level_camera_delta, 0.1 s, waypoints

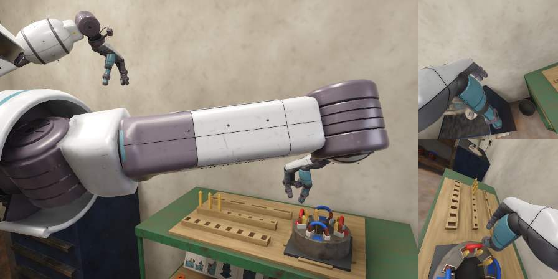R 298 406 935, -3 100 4, -56 -5 83, 12, tips 21 35 153, 23 81 155, 9 54 91. L -413 -12 1263, 0 100 0, -30 0 -95, 119, tips 21 14 152, 30 -130 154, 6 -130 154. Base. Camera 582, -1 20 98, 100 3 0

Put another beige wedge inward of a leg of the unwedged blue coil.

R449501536499492499499t500500500i500500500m500500502 L500501501500500500500 B500500500
